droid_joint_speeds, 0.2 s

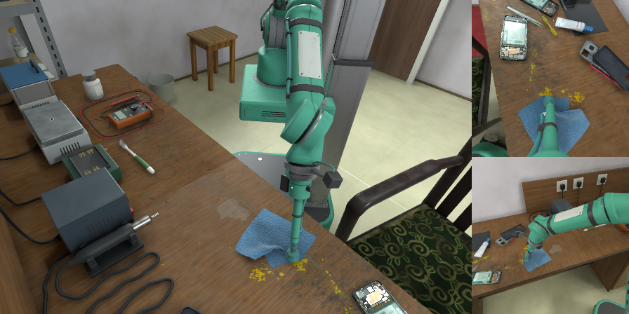R joints -93 12 70 40 -10 38 135, 28 719 -7, -2 42 -91, 79 56 24, 40. Torso joints 467. Camera 135 1080 609, 5 -75 -66, -100 -8 2

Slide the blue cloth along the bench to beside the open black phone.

[-0.03, 0.09, -0.05, -0.06, -0.01, 0.00, 0.01, 0.00, 0.000]
